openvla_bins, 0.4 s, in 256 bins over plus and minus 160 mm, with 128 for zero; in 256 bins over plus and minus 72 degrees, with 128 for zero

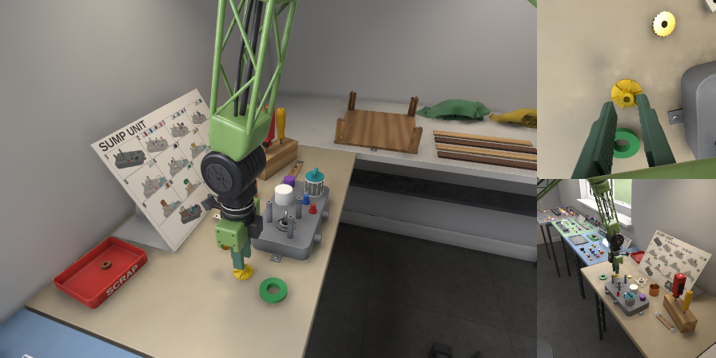R -56 180 679, 1 84 54, 34 -51 79, 26. Camera 546, -2 -85 -53

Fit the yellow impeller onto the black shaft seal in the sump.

128 142 137 128 128 128 63
